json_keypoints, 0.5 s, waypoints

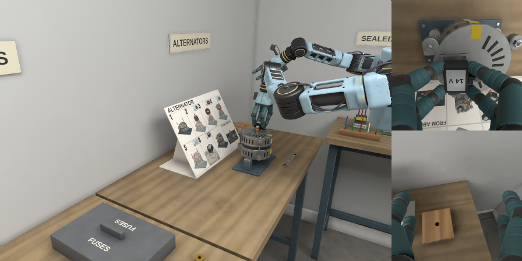R 626 -346 332, 77 -15 -62, -20 -98 0, 112, tips 19 -66 131, 19 66 131, -19 66 131, -19 -66 131. L 512 -24 176, 9 10 -99, 2 100 10, 25, tips 19 19 130, 19 -22 130, -19 -21 131, -19 20 131. Base. Camera 122 1113 565, 50 -80 -34, -85 -53 0
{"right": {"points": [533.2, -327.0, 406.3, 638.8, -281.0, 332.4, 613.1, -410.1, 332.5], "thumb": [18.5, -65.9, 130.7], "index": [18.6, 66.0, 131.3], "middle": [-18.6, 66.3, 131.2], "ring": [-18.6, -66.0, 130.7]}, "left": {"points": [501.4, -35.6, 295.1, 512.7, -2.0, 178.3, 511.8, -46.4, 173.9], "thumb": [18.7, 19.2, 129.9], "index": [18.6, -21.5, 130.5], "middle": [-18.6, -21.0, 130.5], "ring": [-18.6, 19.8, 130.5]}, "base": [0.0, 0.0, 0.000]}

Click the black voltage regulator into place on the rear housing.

{"right": {"points": [533.5, -328.0, 406.2, 639.0, -282.0, 332.2, 613.3, -411.1, 332.3], "thumb": [18.6, -65.1, 131.0], "index": [18.6, 65.1, 131.4], "middle": [-18.6, 65.9, 131.2], "ring": [-18.6, -65.1, 130.9]}, "left": {"points": [500.8, -38.4, 289.1, 512.0, -12.2, 171.6, 511.3, -41.7, 168.7], "thumb": [18.7, -10.8, 114.9], "index": [18.6, 26.5, 94.5], "middle": [-18.6, 25.8, 95.1], "ring": [-18.6, -26.6, 96.1]}, "base": [0.1, 0.1, 0.000]}
